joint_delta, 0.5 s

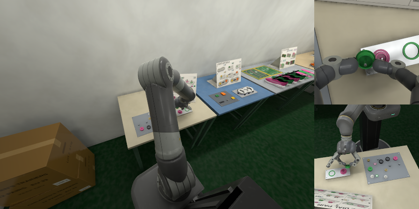R joints 5 33 -50 119 67 40 -6, 491 -392 97, 42 -19 -89, -42 -91 -1, 21, tips 0 -25 158, 30 115 165, 0 19 160, -30 115 164. Torso joints 724. Camera 10 115 777, 62 -37 -70, -52 -86 0

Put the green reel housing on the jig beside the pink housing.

R600694445224206772695485t500502499i500500500m500498499r500500500
